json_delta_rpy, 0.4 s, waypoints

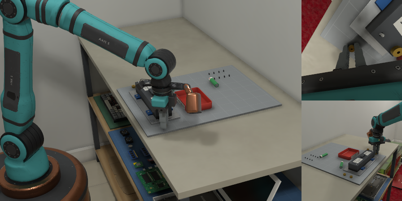R 631 -287 24, 0 1 -100, 35 94 1, 14. Camera 541 -1786 898, 3 89 -46, 100 -7 -7

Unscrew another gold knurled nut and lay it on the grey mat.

{"arm": {"position": {"x": -0.6, "y": 0.5, "z": -2.3}, "rotation": {"roll": -0.3, "pitch": 0.2, "yaw": -4.0}, "grip": 0.00}}
